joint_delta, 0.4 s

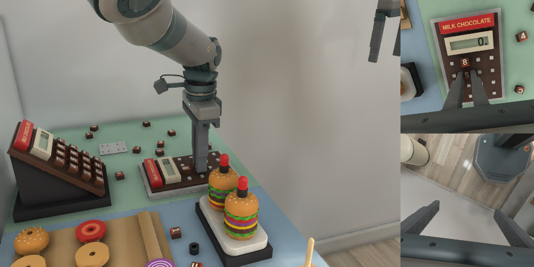R joints 97 -24 144 144 -48 -57 -130, 317 -307 201, 0 0 -100, 0 100 0, 128. L joints 24 66 -73 117 -136 65 130, 343 382 34, 1 1 -100, 95 -31 1, 17. Torso joints 946. Base. Camera -257 807 460, 74 -52 -43, -58 -81 0

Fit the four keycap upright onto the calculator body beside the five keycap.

R499500500500500499499500 L500502500499507497496512 B500500500
